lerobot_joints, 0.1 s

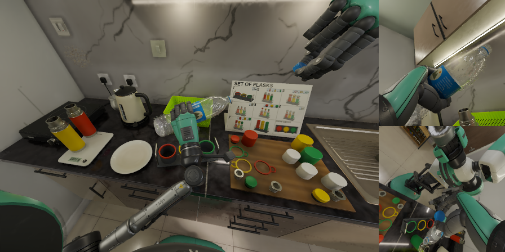R joints 125 48 -92 85 147 -110 -119, 392 -165 471, 27 32 -91, -95 25 -19, 23, tips 15 28 124, 24 65 126, 6 66 125, -10 43 56, -22 42 51. L joints 5 13 -46 120 -91 -65 88, 469 78 276, 95 19 -26, -20 -28 -94, 39, tips 19 -20 123, 21 -79 125, 4 -71 128, -13 -73 121, -28 -78 109. Torso joints 348. Base. Head 10 40. Camera 99 13 552, 73 13 -67, 17 -99 -1
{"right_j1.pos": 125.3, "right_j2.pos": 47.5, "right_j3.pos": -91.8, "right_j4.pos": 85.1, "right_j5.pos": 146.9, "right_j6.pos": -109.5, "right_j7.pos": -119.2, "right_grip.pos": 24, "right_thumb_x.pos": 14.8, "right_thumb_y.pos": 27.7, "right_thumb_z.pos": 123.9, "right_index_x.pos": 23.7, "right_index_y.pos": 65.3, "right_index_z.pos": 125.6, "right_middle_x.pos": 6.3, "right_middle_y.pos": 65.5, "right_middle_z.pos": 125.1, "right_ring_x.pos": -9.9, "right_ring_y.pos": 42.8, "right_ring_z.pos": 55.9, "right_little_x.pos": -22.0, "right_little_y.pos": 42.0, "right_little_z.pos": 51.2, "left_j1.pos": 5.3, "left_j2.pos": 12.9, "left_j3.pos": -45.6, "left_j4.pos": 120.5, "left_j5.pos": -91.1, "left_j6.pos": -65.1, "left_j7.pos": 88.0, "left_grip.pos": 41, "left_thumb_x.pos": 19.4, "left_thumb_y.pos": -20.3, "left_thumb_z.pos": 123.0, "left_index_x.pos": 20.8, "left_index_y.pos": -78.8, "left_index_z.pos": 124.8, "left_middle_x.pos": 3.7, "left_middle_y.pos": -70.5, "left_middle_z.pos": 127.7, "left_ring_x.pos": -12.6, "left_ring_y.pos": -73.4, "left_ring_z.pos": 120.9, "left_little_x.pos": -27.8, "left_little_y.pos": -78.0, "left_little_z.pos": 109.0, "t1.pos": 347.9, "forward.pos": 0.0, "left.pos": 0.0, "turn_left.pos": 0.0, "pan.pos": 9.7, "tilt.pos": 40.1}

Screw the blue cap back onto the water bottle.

{"right_j1.pos": 125.3, "right_j2.pos": 47.5, "right_j3.pos": -91.8, "right_j4.pos": 85.2, "right_j5.pos": 146.8, "right_j6.pos": -109.6, "right_j7.pos": -119.3, "right_grip.pos": 8, "right_thumb_x.pos": 16.8, "right_thumb_y.pos": 48.7, "right_thumb_z.pos": 117.4, "right_index_x.pos": 21.7, "right_index_y.pos": 53.8, "right_index_z.pos": 121.6, "right_middle_x.pos": 6.0, "right_middle_y.pos": 54.3, "right_middle_z.pos": 121.0, "right_ring_x.pos": -9.9, "right_ring_y.pos": 43.0, "right_ring_z.pos": 55.7, "right_little_x.pos": -21.7, "right_little_y.pos": 42.0, "right_little_z.pos": 51.1, "left_j1.pos": 6.6, "left_j2.pos": 12.1, "left_j3.pos": -47.7, "left_j4.pos": 120.7, "left_j5.pos": -88.2, "left_j6.pos": -63.6, "left_j7.pos": 93.2, "left_grip.pos": 26, "left_thumb_x.pos": 19.8, "left_thumb_y.pos": -63.6, "left_thumb_z.pos": 107.0, "left_index_x.pos": 20.3, "left_index_y.pos": -61.5, "left_index_z.pos": 122.3, "left_middle_x.pos": 4.8, "left_middle_y.pos": -48.6, "left_middle_z.pos": 118.9, "left_ring_x.pos": -12.2, "left_ring_y.pos": -70.5, "left_ring_z.pos": 120.2, "left_little_x.pos": -27.4, "left_little_y.pos": -76.1, "left_little_z.pos": 109.1, "t1.pos": 347.9, "forward.pos": 0.0, "left.pos": 0.1, "turn_left.pos": 0.0, "pan.pos": 9.7, "tilt.pos": 40.1}
